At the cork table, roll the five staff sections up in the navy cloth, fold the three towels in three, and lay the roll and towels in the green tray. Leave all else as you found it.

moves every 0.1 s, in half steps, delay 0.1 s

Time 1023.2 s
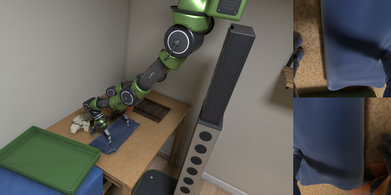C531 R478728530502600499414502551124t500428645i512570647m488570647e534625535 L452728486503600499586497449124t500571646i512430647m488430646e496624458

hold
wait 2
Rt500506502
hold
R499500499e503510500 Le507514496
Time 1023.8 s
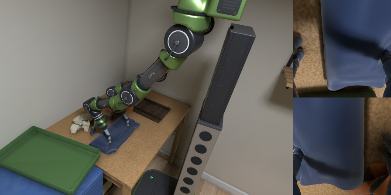C531 R478728530502600499414503551124t500429645i512570647m488570647e534625535 L452728486503600499586497449124t500571646i512430647m488430646e496624458

Re513526499 Lt500497500e516530490
Re521538498 Le521542487
Re521538498 Le520540489
R500502500501500501500 L500500500
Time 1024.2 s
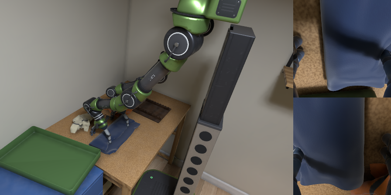C531 R478728530502600499414503551124t500429645i512570647m488570647e536629535 L452728486503600499586497449124t500571645i512430647m488430646e498627456

R500502500 Lt500498501
hold
hold
R500502500500500500500t500502501i500493500m500492500 L501498499t500490501i500508500m500508500
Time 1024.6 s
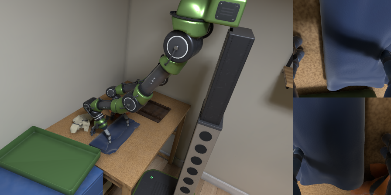C531 R478728530502600499414503551124t500429645i512570647m488570647e537632535 L452728486503600499586497449124t500571645i512430647m488430646e499631455

Rt500501500i500489500m500488500 L503498497497502500500t500487500i500512500m500513500
R501502499i500489500m500489500 L503498497t500487500i500512500m500512500
R503502497500500500500i500490500m500489500 L504498499t500488500i500511500m500512500
Rt500501501i500489500m500489500 L504498499t500487500i500512500m500512500
